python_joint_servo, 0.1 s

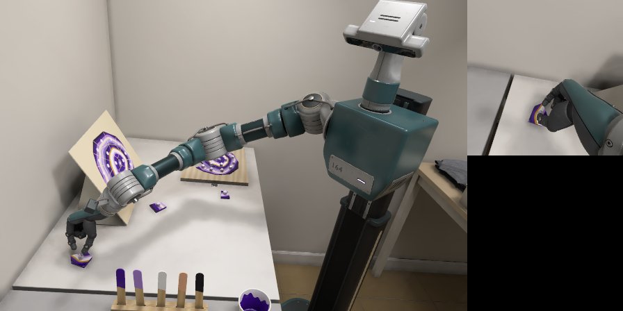R joints 54 41 -56 67 -152 63 -92, 715 -334 849, 25 18 -95, 59 -81 0, 9, tips 15 30 124, 15 64 126, 6 44 74, -10 40 66, -21 40 59. Torso joints 710. Base. Camera 805 391 1512, -55 -69 -47, -81 58 10
arm.servo_j([0.934, 0.711, -0.970, 1.165, -2.659, 1.093, -1.608])
arm.gripper.move(0.009)
arm.move_thumb(0.015, 0.030, 0.124)
arm.move_index(0.015, 0.064, 0.126)
arm.move_middle(0.006, 0.044, 0.074)
arm.move_ring(-0.010, 0.040, 0.066)
arm.move_little(-0.021, 0.040, 0.059)
torso.move(0.710)
base.move(0.000, 0.000, 0.000)

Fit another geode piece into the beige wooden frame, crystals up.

arm.servo_j([0.930, 0.711, -0.971, 1.161, -2.661, 1.087, -1.604])
arm.gripper.move(0.008)
arm.move_thumb(0.015, 0.031, 0.124)
arm.move_middle(0.006, 0.043, 0.074)
